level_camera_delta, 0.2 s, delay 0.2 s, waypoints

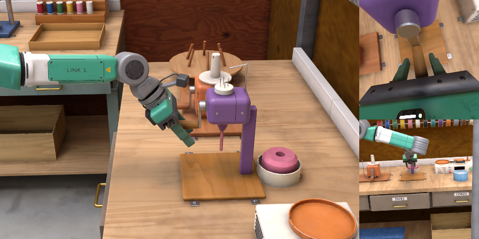R 20 594 1022, 60 80 3, 5 0 -100, 50. Base. Camera 718, 0 47 88, 100 0 0

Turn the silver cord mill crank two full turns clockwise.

R487484498500500500500 B500500500
